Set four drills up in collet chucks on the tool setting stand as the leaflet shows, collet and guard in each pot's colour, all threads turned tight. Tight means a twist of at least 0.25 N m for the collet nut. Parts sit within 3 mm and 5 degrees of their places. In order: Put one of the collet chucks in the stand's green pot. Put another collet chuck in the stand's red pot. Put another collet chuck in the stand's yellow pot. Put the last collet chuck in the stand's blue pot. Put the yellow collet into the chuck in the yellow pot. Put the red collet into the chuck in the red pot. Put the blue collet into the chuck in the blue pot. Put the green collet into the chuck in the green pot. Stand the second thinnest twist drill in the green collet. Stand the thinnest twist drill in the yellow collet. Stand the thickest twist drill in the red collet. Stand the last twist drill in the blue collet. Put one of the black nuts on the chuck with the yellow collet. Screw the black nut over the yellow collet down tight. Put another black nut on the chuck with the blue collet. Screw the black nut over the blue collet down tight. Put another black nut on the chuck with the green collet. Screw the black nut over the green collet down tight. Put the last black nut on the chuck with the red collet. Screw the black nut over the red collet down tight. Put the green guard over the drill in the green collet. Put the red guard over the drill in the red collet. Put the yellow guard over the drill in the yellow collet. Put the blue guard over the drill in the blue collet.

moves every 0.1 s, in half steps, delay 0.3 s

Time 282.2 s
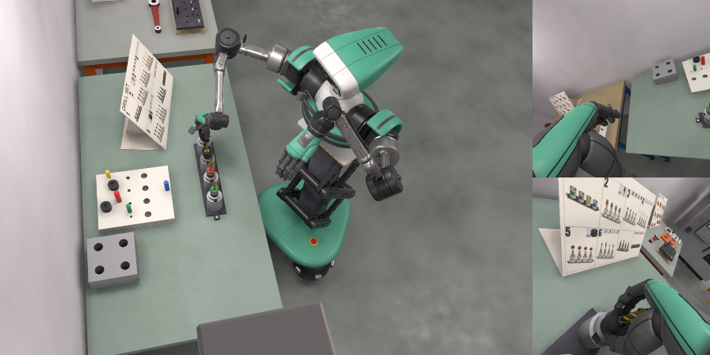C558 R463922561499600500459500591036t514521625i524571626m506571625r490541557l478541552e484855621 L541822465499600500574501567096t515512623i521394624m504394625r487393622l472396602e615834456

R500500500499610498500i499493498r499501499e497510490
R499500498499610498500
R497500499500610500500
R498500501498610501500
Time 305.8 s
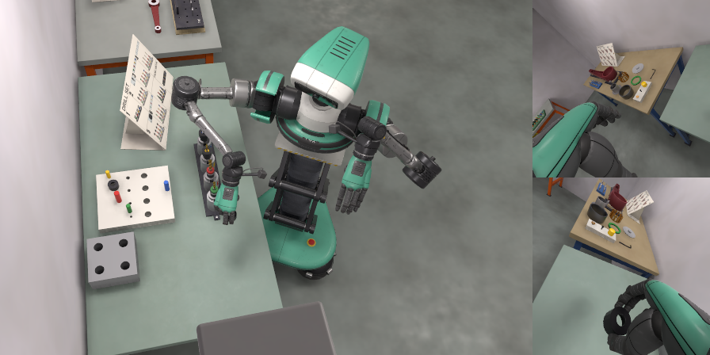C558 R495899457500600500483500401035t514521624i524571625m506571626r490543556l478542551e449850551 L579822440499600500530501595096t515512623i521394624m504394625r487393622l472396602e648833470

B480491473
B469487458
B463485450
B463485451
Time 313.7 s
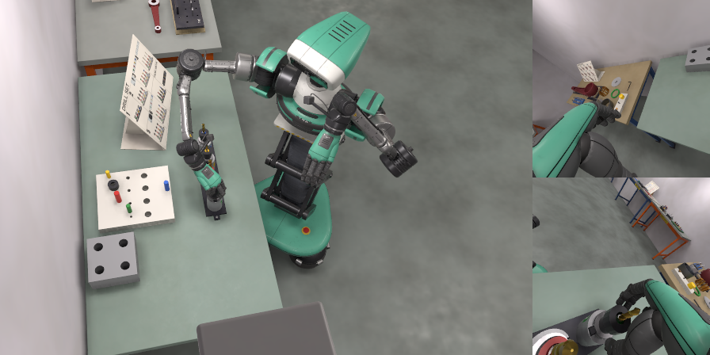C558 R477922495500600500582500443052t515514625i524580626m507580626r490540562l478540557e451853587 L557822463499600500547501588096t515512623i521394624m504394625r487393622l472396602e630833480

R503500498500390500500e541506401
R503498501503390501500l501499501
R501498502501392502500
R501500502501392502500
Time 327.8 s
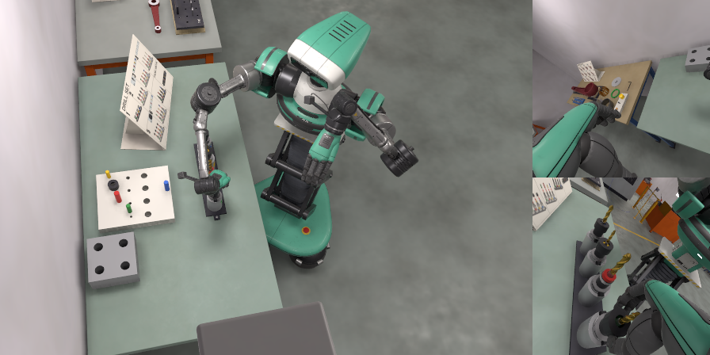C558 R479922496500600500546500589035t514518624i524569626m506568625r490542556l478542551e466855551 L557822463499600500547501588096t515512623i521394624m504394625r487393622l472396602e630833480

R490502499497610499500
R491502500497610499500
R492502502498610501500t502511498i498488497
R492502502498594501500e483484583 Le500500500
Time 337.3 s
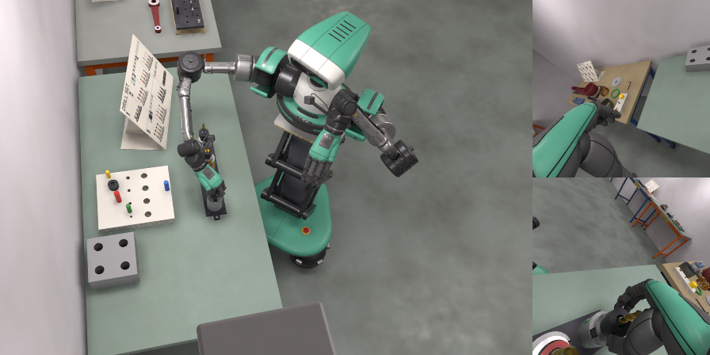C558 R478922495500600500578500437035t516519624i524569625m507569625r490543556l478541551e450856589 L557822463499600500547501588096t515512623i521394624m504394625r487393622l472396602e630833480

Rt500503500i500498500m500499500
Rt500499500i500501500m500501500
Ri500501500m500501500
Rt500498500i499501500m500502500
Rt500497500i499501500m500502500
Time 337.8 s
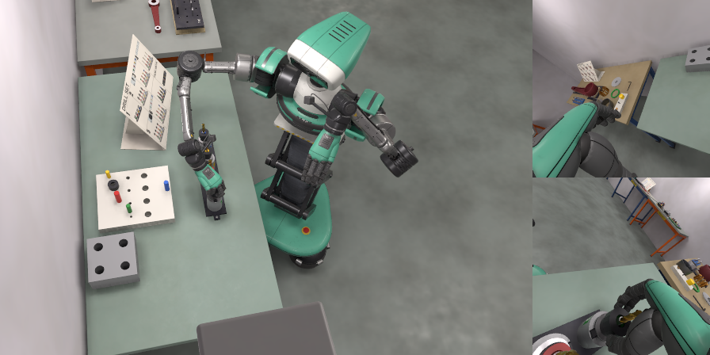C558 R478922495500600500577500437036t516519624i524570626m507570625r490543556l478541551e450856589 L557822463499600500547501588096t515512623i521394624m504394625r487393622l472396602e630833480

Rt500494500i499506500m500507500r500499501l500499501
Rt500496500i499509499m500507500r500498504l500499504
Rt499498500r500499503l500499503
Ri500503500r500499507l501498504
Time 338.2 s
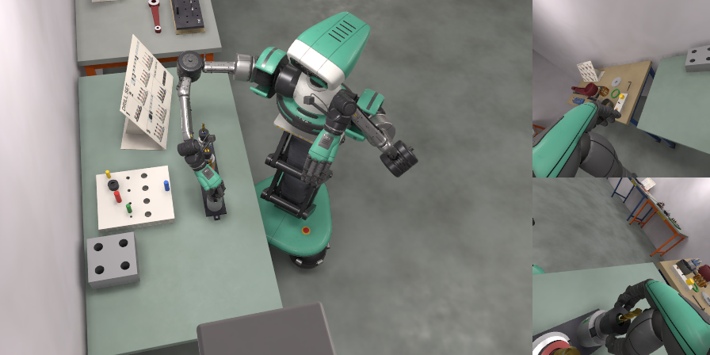C558 R478923495500600500577500437041t516517624i524573626m507572625r490543556l478541551e450856589 L557822463499600500547501588096t515512623i521394624m504394625r487393622l472396602e630833480

R500500500500496500500l501498503
R500500500500472500500i500499500l501499503
R500500500501444502500i500499500r500500502
R502500499501418502500r500500502l500500502
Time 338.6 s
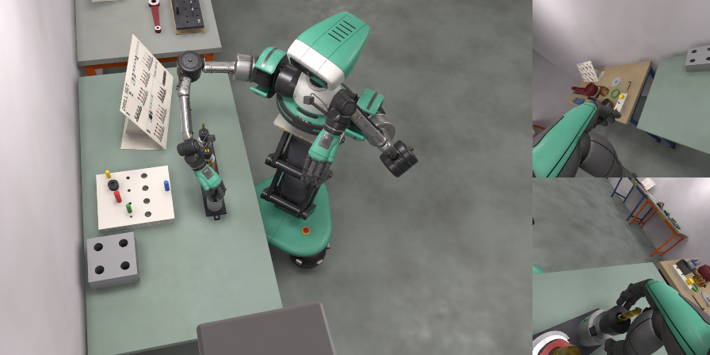C558 R477923495500600500577500436052t515513624i523581625m507579625r490541560l478540555e450856589 L556822463499600500547501588096t515512623i521394624m504394625r487393622l472396602e630833480

R502500499502400499500
R502500499502392499500l500500501
R503500498502392499500e541504401
R503498498501392502500
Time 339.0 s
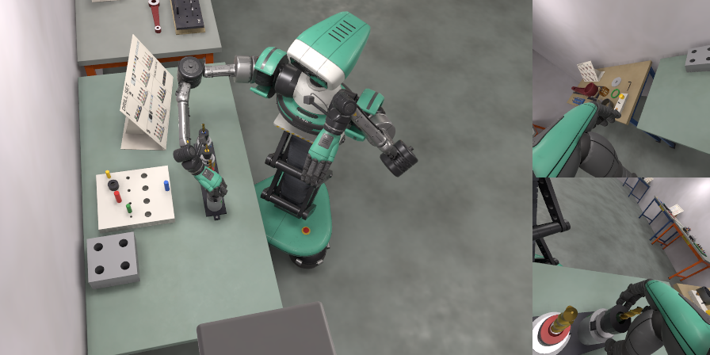C558 R477923495499600499595501470052t515513624i523580625m507579625r490540565l479539558e451858580 L556822463499600500547501588096t515512623i521394624m504394625r487393622l472396602e630833480

R503498501501390502500
R501500502501390502500
R501500502501390502500e540486445
R500498500502390503500e537466461
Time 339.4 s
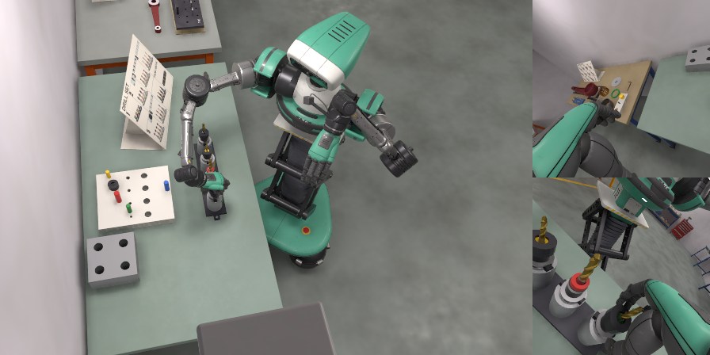C558 R478923495500600499587500549052t515513624i523580626m507579625r490540566l478538559e459859560 L556822463499600500547501588096t515512623i521394624m504394625r487393622l472396602e630833480

R500498500502390503500
R501498502501390502500e515468489
R499498503501390502500
R497498502499392503500
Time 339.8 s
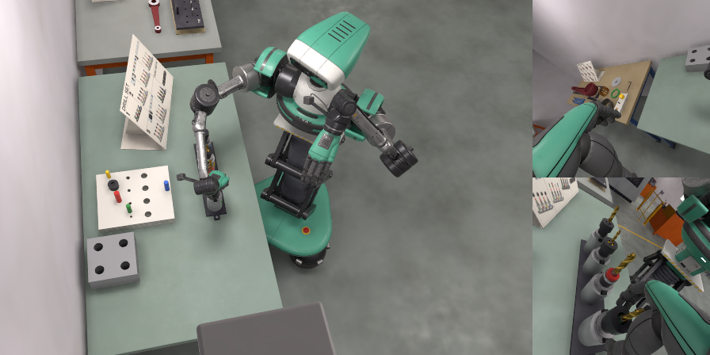C558 R478923495501600499523501597052t515513624i523580626m507579625r490540566l478539559e468856549 L556822463499600500547501588096t515512623i521394624m504394625r487393622l472396602e630833480

R498500501498392501500
R501500502501392502500e483464535
R501498502501392502500
R500498500500392500500e464486559
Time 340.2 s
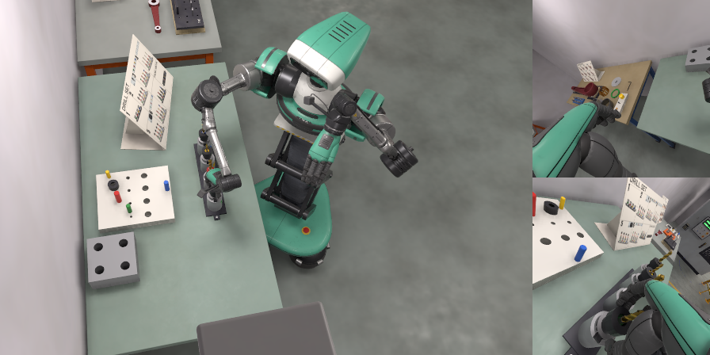C558 R478923495500600500444501583052t515513624i523580626m507579625r490540566l478539559e468849550 L557822463499600500547501588096t515512623i521394624m504394625r487393622l472396602e630833480

R498500501500392500500
R498500501500392500500
R499500503500390500500
R501498502499390498500e459524606
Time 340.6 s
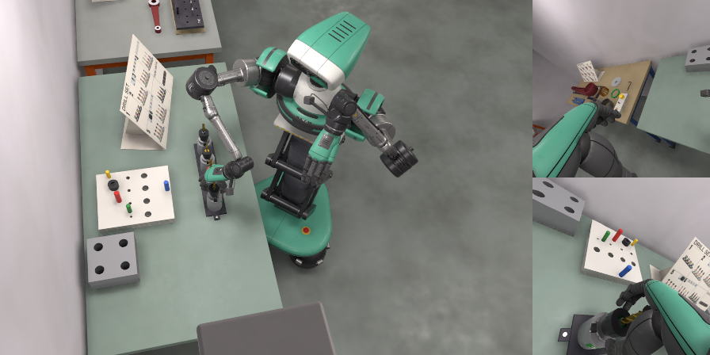C558 R478923495500600500401500514052t515513624i523580626m507579625r490540566l478539559e463844560 L557822463499600500547501588096t515512623i521394624m504394625r487393622l472396602e630833480

R501498502499394498500e462546608
R498500501499410498500
R496500500497432499500
R496498497497462499500
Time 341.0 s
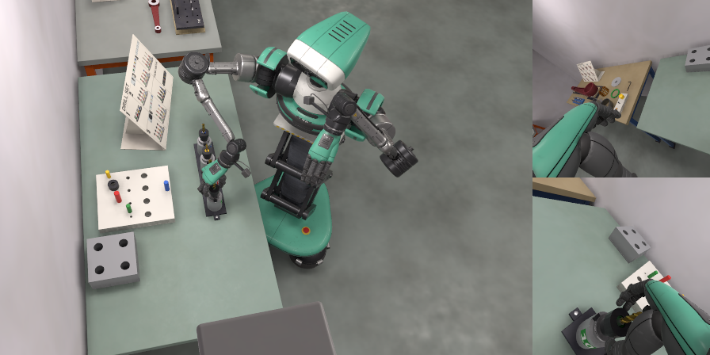C558 R478923495500600501423500436052t515513624i523580626m507579625r490540566l479539559e454845580 L557822463499600500547501588096t515512623i521394624m504394625r487393622l472396602e630833480

hold
hold
Rt500503500i500497500m500497500
Rt500505500i500495500m500495500
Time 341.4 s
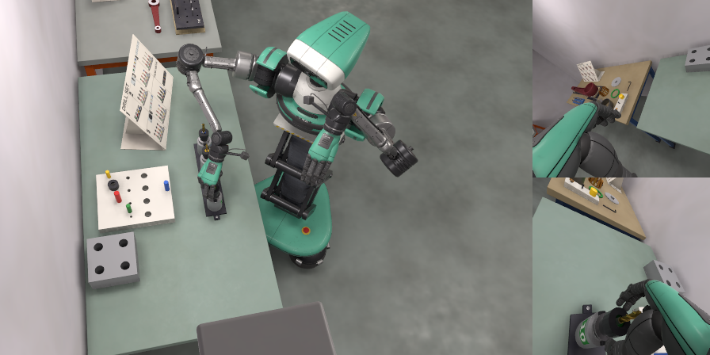C558 R478922495499600500465499406052t515513624i523580626m507579625r490540566l479539559e450851593 L556822463499600500547501588096t515512623i521394624m504394625r487393622l472396602e630833480

Rt500505500i500495500m500495500
Rt500505500i500495500m500495500
Rt500499500i500495500m500495500
Rt500499500i500494500m500495500
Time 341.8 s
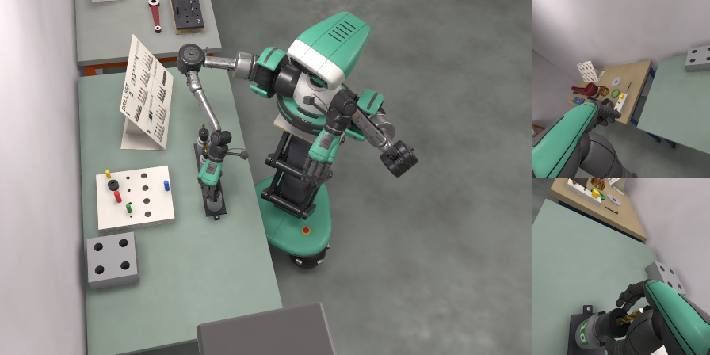C558 R478922495500600500465499406047t515515624i523578626m507577625r490540566l479539559e450851593 L557822463499600500547501588096t515512623i521394624m504394625r487393622l472396602e630833480

Ri500494500m500495500
Ri500499500m500495500
Rm500495500
Rt500505499i500497499m500499499
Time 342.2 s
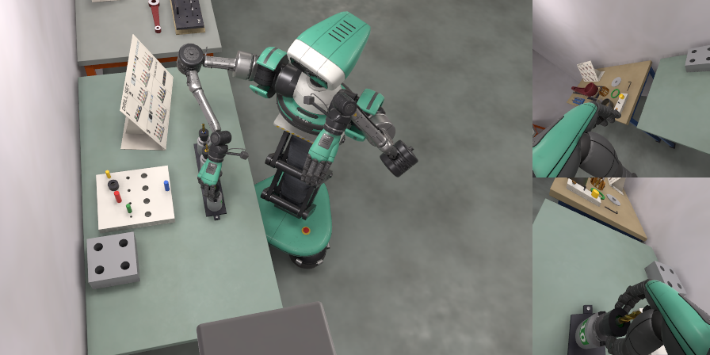C558 R477922495500600499465499406039t515516625i524571626m507570625r490540566l479539559e450851593 L557822463499600500547501588096t515512623i521394624m504394625r487393622l472396602e630833480

Rt501510499i500494499m499497499r500500498l500501498
Rt500509499r500500497l501501497
R501500502500504500500t500509499m500496498
R501500502500526500500i499494499m500495498r500500497l501501497
R501502502500554500500t501509499r500500497
R503502501500582500500l500500498
R503502501502602499500t502511498i499493498r500500497l500500498
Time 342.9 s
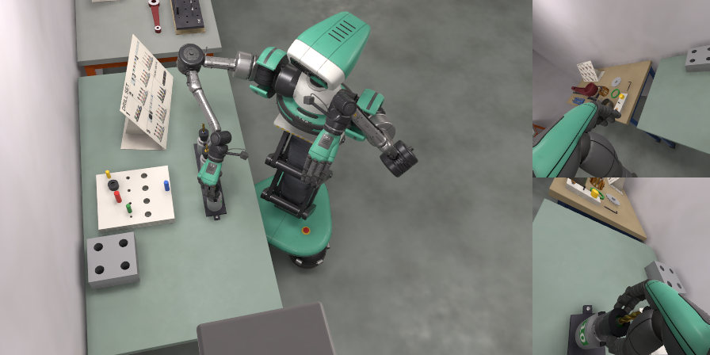C558 R477922495500600499464499407036t515518624i524569626m506568626r490540563l479539557e450851593 L557822463499600500547501588096t515512623i521394624m504394625r487393622l472396602e630833480

R503500501500608500500t503512498m500494498l500500498
R502500499501610502500t503513498i499493498r500501497l500501498
R503500498501610502500l500501498e540506404
R503500498500610500500r500501498e543502418
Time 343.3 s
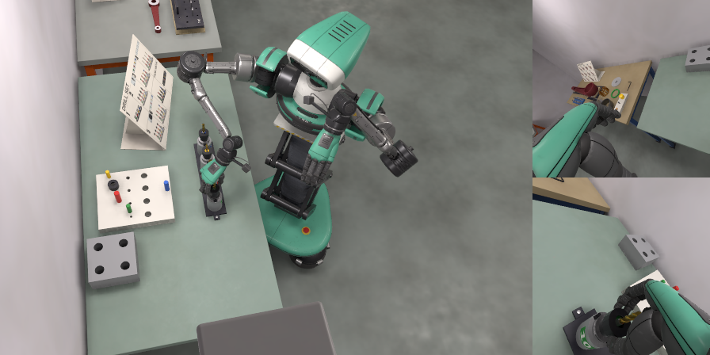C558 R477923496501600500419500441036t514518624i524569626m506568625r490540560l479540554e453849580 L556822463499600500547501588096t515512623i521394624m504394625r487393622l472396602e630833480

R503502496502610499500t504513498r500501498l500501499e547494428
R503500496502610499500e547488437 Le503500501
R502500495500610500500e544488448
R500500496500610500500e533504461 Le495504498
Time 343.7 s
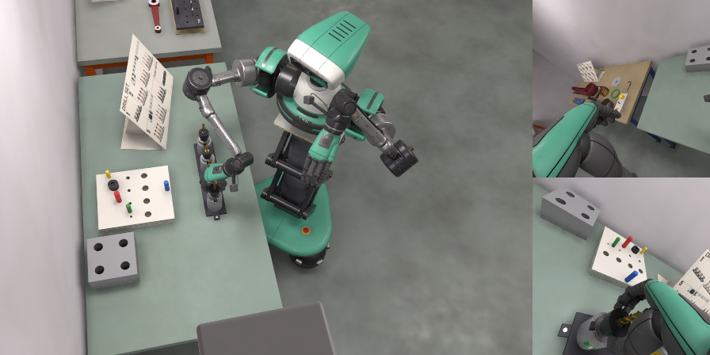C558 R478923496500600499402500520035t513518624i524569625m506568625r490541557l478541552e460850561 L557822463499600500547501588096t515512623i521394624m504394625r487393622l472396602e630833480

R499500494500610500500
R497502495499610498500
R497502495497610499500
R497502495497610499500
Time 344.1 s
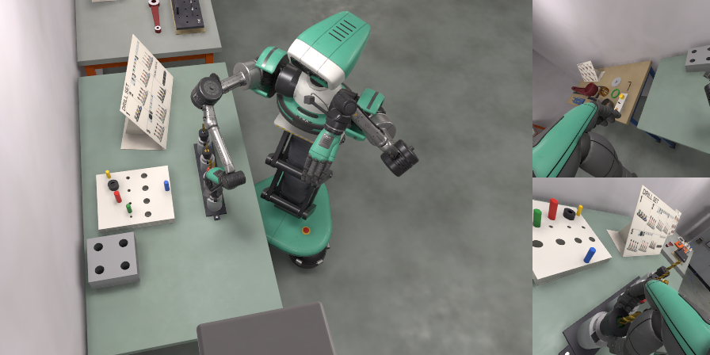C558 R478923496500600500448500585035t514519624i524569625m506568625r490542556l478542551e469848549 L557822463499600500547501588096t515512623i521394624m504394625r487393622l472396602e630833480

R495502496497610499500t505511498i498491498m500492497r499501499e475514525
R495502496497610499500
R494502497497612499500
R492502498497612499500
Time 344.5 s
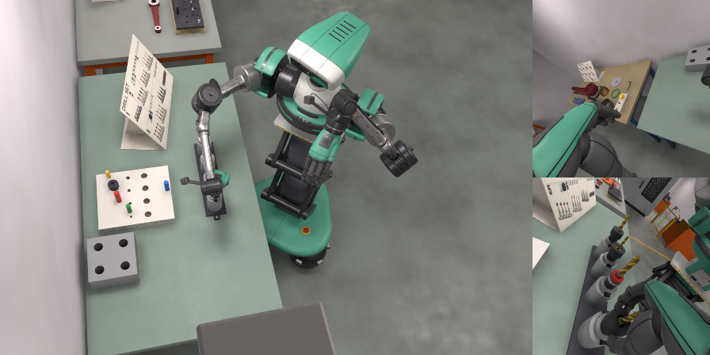C558 R479923496499600500527500596035t514519624i524570625m506569625r490542556l478542551e468855549 L557822463499600500547501588096t515512623i521394624m504394625r487393622l472396602e630833480

R492502498497612499500
R490502499497612499500
R490502499497612499500
R491502500497608499500
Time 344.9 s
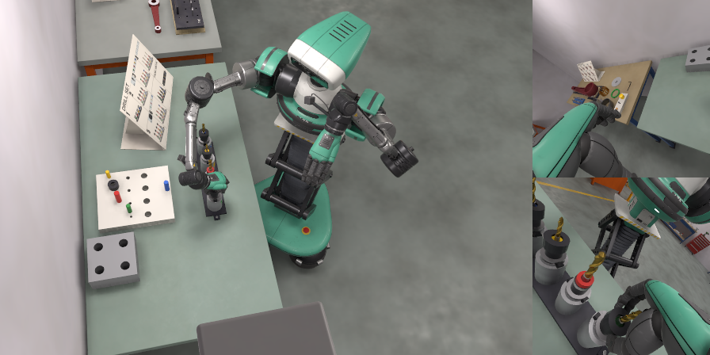C558 R479923495499600501589500546035t516519624i524570625m506568625r489543556l478542551e460856560 L557822463499600500547501588096t515512623i521394624m504394625r487393622l472396602e630833480

R494500501497592499500t500511498m500494498
R494500501497572499500
R496500500497542499500
hold
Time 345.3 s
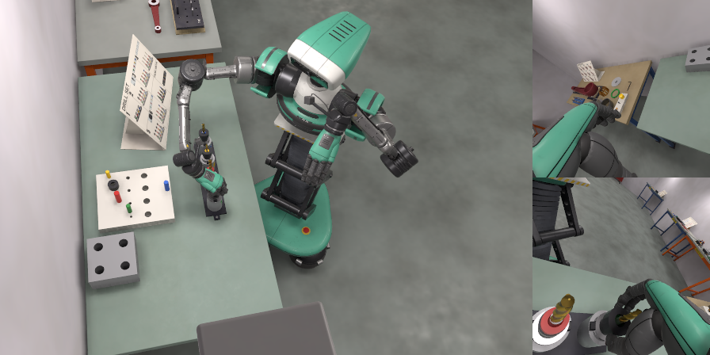C558 R478923495500600501594501466035t517519624i524570625m506568625r489543556l478542551e452855580 L557822463499600500547501588096t515512623i521394624m504394625r487393622l472396602e630833480

hold
hold
Rt501506499i499495499m500497499
Rt499500500i500499500m500499500
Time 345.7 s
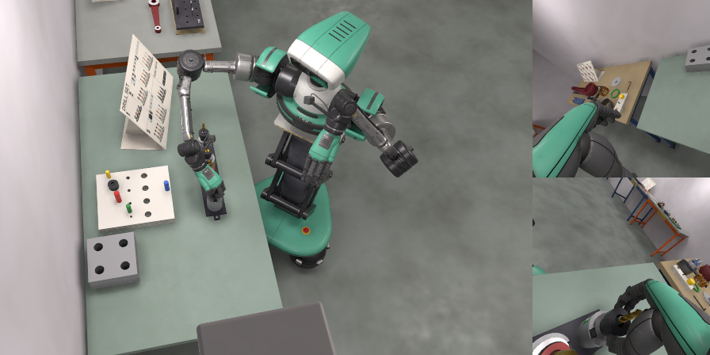C558 R478923495501600500577500436035t516519624i524570625m506569625r489543556l478542551e450854588 L557822463499600500547501588096t515512623i521394624m504394625r487393622l472396602e630833480

Rt500499500i500501500m500501500
Rt500498500i500502500m500502500
Rt500498500i500502500m500502500
Rt500497500i500502500m500502500
Rt500495500i500508500m500509500r500499504l501498502
Rt500497500m500508500l501498503
Ri500505500r500498507l501498506
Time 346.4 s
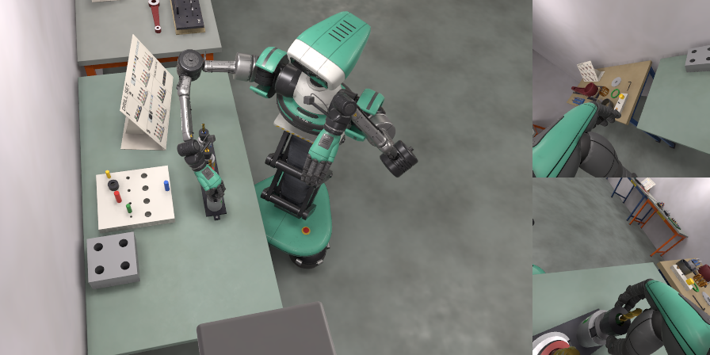C558 R478923495501600500577499436041t515517624i524573626m506572625r489543556l478542551e450854588 L556822463499600500547501588096t515512623i521394624m504394625r487393622l472396602e630833480

hold
R500500500501486502500r500500504l500499503
R500500500501460502500i500499500r500500502l500500502e505502468
R500500500500430500500r500500502l500500502
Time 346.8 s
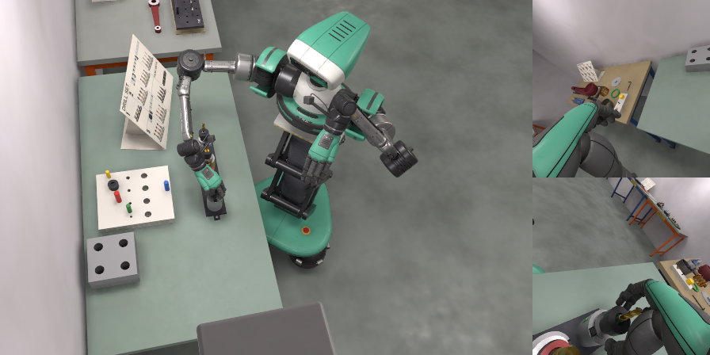C558 R478923495500600500577499436052t515513624i524580626m506580625r490541561l479539556e450854589 L556822463499600500547501588096t515512623i521394624m504394625r487393622l472396602e630833480

R499500498500406500500
R501500497502396499500r500500502
R503498498502392499500e538504401
R503498501500390500500
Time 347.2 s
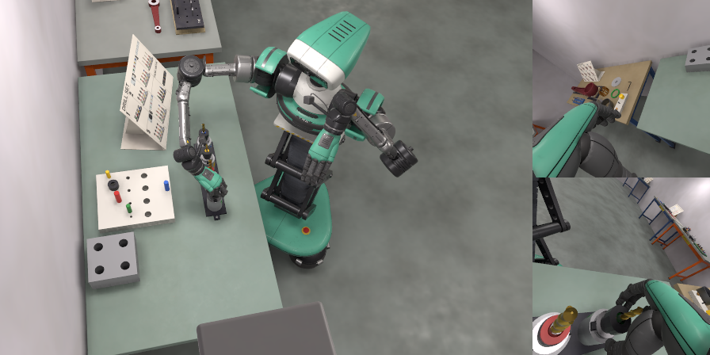C558 R477923495500600500595500470052t515513624i524580626m506580625r490541565l478539559e451855582 L557822463499600500547501588096t515512623i521394624m504394625r487393622l472396602e630833480

R503498501501390502500
R503500501501390502500
R501500502501390502500
R500498500501390502500
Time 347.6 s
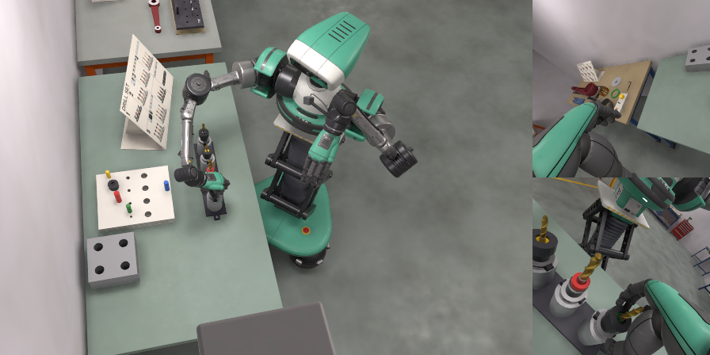C558 R478923495501600499587500549052t515513624i524580626m506580625r490541566l478539559e458856562 L556822463499600500547501588096t515512623i521394624m504394625r487393622l472396602e630833480

R500498500502390503500e531476469
R501498502502392503500
R498498501501392502500
R498500501501390502500
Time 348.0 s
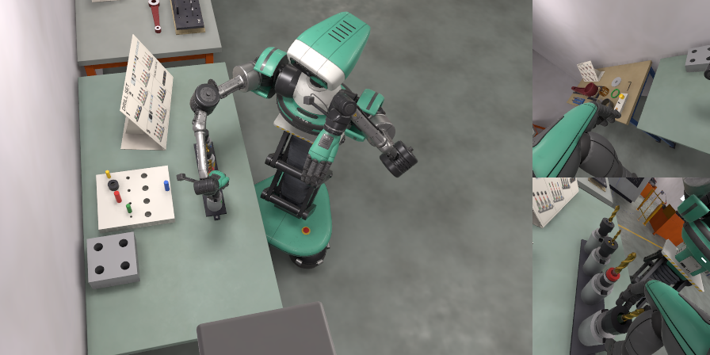C558 R478923495501600499523501597052t515513624i524580626m506580625r490541566l478539559e467856550 L556822463499600500547501588096t515512623i521394624m504394625r487393622l472396602e630833480

R498498501499390503500
R498498501498392501500
R501498502500392500500e478464542
R501500502500390500500
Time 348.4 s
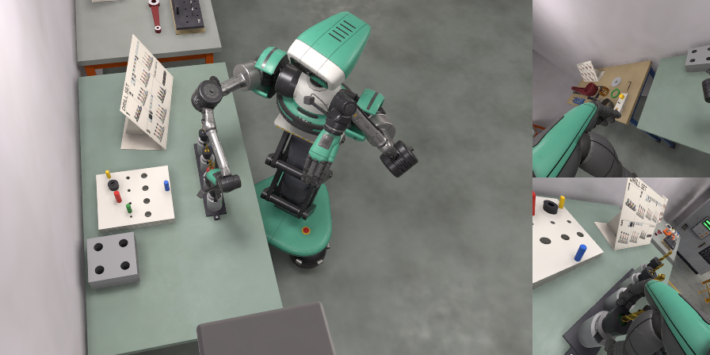C558 R478923495500600500443500582052t515513624i524580626m506580625r490541566l478539559e469850549 L557822463499600500547501588096t515512623i521394624m504394625r487393622l472396602e630833480

R500498500500392500500
R500498500500392500500
R499500503500392500500
R499500503500392500500e454524602
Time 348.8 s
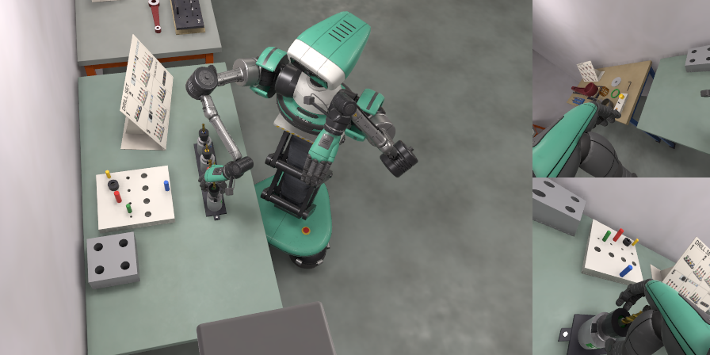C558 R478923495500600500401500514052t515513624i524580626m506580625r490541566l478539559e464844558 L557822463499600500547501588096t515512623i521394624m504394625r487393622l472396602e630833480

R500500500499392498500e456544610
R498500501499402498500
R498498501497418499500e483532576
R497498499497446499500
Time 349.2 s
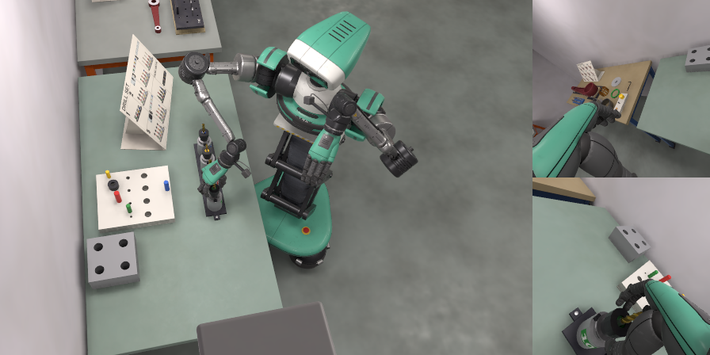C558 R478923495500600501423501437052t515513624i524580626m506580625r490541566l478539559e455844576 L557822463499600500547501588096t515512623i521394624m504394625r487393622l472396602e630833480

R497500499499476498500e495518524
hold
hold
hold
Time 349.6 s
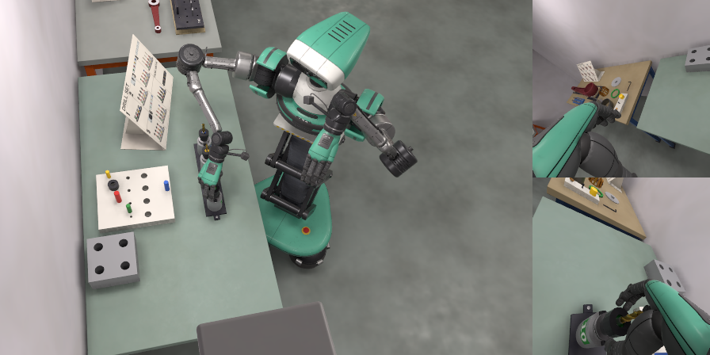C558 R478923495499600500465500406052t515513624i524580626m506580625r490541566l478539559e450851592 L556822463499600500547501588096t515512623i521394624m504394625r487393622l472396602e630834480

hold
hold
R499500503
hold
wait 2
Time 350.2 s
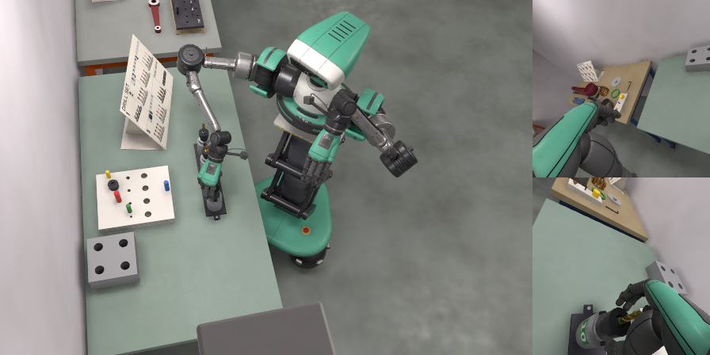C558 R477923495500600500465500406052t515513624i524580626m506580625r490541566l478539559e450852593 L556822463499600500547501588096t515512623i521394624m504394625r487393622l472396602e630833480

R500502500
R500504500t500503500i500497500m500498500
R500504500t500505500i500495500m500495500
Ri500495500
Rt500504500i500494500m500495500
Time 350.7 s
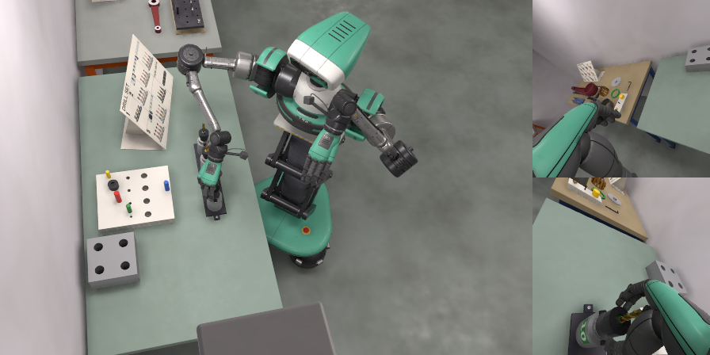C558 R477923496500600500465500406052t515513624i524579626m506580625r490541566l478539559e450852594 L557822463499600500547501588096t515512623i521394624m504394625r487393622l472396602e630833480

Rt500504500i500494500m500495500
Ri500494500m500495500
Rt500499500i499499499m500495500
Ri499499499m500495500
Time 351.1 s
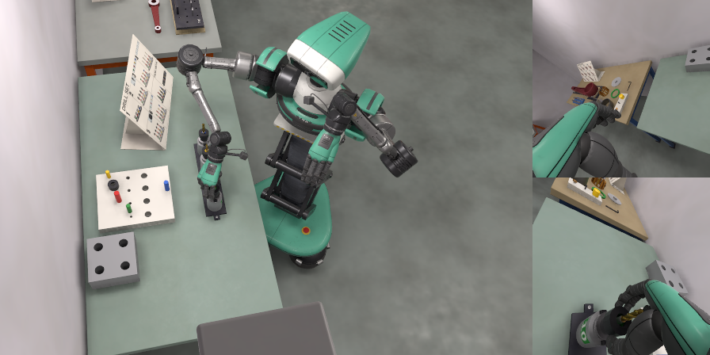C558 R477924496500600500465500406041t515518624i524573626m506574625r490541566l478539559e450852594 L556822463499600500547501588096t515512623i521394624m504394625r487393622l472396602e630833480

Rt500501500i499497499m500501500
Rt501518497i499490498m500493497r500500498l501500499
Rt503533491i498482496m499486494r500500497l501500497
Rt504543484i498477493m499480492
R500500500500504500500m499481492r500500497
R500500500500520500500t504542483i497475492m500480492r500500497l501501498
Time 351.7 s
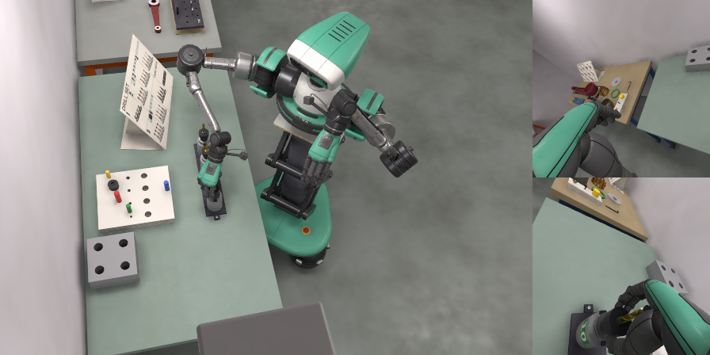C558 R477924495500600500465500406037t515519624i524571625m506570625r490541566l478539559e450852594 L556822463499600500547501588096t515512623i521394624m504394625r487393622l472396602e630833480

R503500501500536500500t505542483m500482492l501501498
R502502499500544500500r500500497l500501498
R502502499500544500500t507538486i496478493m499483493l500500498
R501504502501544502500t509542483i496477492m499481492r500501497l500500498
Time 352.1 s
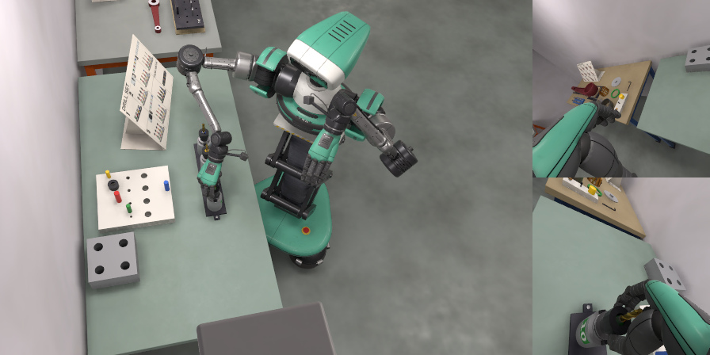C558 R477924496500600500459500409033t514521624i525570625m506567624r490541562l479539556e450852592 L556822463499600500547501588096t515512623i521394624m504394625r487393622l472396602e630833480

R500504500501546502500l500501498
R500504500500546500500r500501497
R500504500500546500500i495476492r500501498l500501499e515488453
R500504500502546499500
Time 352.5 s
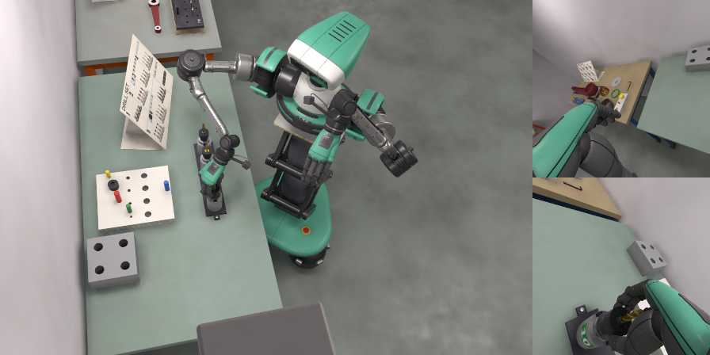C558 R477924496500600499432500427033t512521624i525569625m506567624r490541559l479540553e451851585 L557822463499600500547501588096t515512623i521394624m504394625r487393622l472396602e630833480

R501504497502546499500t510542482r500501499l500501499
R501504497500546500500
R500504500501546502500
R500504500503540501500t513543482
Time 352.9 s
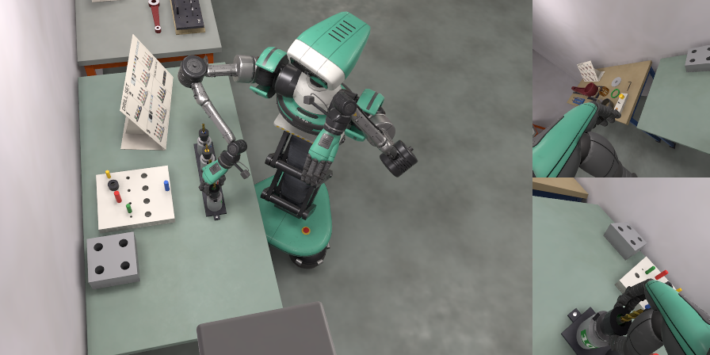C558 R478924496500600499411500454033t512521624i524569626m505567624r490542557l478541552e454849576 L557822463499600500547501588096t515512623i521394624m504394625r487393622l472396602e630834480

R499504498502532499500
R499502498500528500500
R499502498500526500500
R499504498500522500500
